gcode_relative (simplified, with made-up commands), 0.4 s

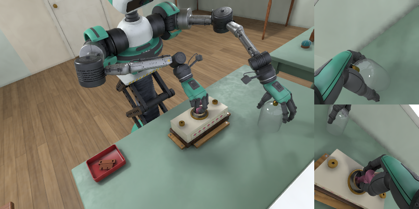R 518 -4 115, 0 0 -100, 100 0 0, 16, tips 15 29 125, 24 59 126, 6 61 126, -10 42 56, -22 41 51. L 719 204 78, 0 0 -100, -100 0 0, 96, tips 15 10 124, 21 -100 125, 4 -104 125, -12 -104 122, -27 -98 106. Base. Camera 966 -426 674, -68 35 -64, 56 81 -16

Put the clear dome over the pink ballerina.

T1 G91 G1 X0.0 Y0.0 Z0.0 A0.0 B0.0 C0.0 S21.0
T1 M100 (thumb) -0.3 -9.4 1.5
T1 M100 (index) 0.7 6.6 0.9
T1 M100 (middle) 0.1 5.6 1.3
T1 M100 (little) -0.5 -1.0 0.0
T2 G91 G1 X0.0 Y0.0 Z0.0 A0.0 B0.0 C0.0 S79.9
T2 M100 (thumb) 0.5 -6.1 -0.1
T2 M100 (index) -0.1 4.3 0.2
T2 M100 (middle) 0.1 7.0 -0.1
T2 M100 (ring) 0.1 6.2 0.0
T2 M100 (little) 0.1 6.0 2.5
